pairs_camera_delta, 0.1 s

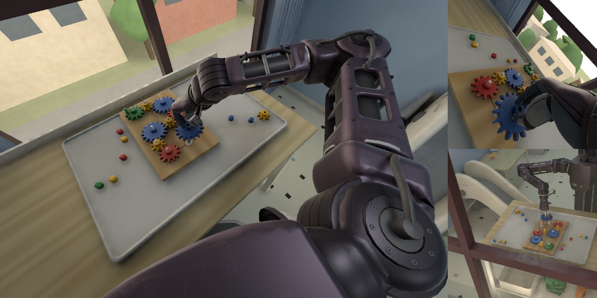R -107 -72 495, 1 52 86, -89 -39 24, 15, tips 12 25 105, 20 51 106, 5 52 105, -8 35 48, -18 34 44. Base. Camera 492, 0 -52 -86

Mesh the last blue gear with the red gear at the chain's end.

position x=-11 y=+11 z=-5 rotation rx=+0.1 ry=-0.9 rz=-1.3 grip=-14 thumb thumb_x=+1 thumb_y=+11 thumb_z=-3 index index_x=-2 index_y=-8 index_z=-2 middle middle_x=+0 middle_y=-6 middle_z=-2 ring ring_x=+0 ring_y=+0 ring_z=+0 little little_x=+0 little_y=+1 little_z=-1 | base forward=+0 left=+0 turn_left=+0.0
